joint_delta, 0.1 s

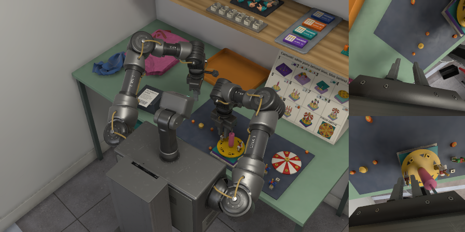R joints 112 -10 -111 86 -66 23 11, 482 57 103, 0 0 -100, -7 -100 0, 20. L joints 122 26 -128 92 -66 28 -95, 571 264 158, 0 0 -100, -92 -39 0, 34. Torso joints 627. Base. Camera -653 -635 1566, 53 46 -71, 61 -79 -5

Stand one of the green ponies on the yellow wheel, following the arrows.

R528505516499485528494500 L500500500501500500500500 B500500500
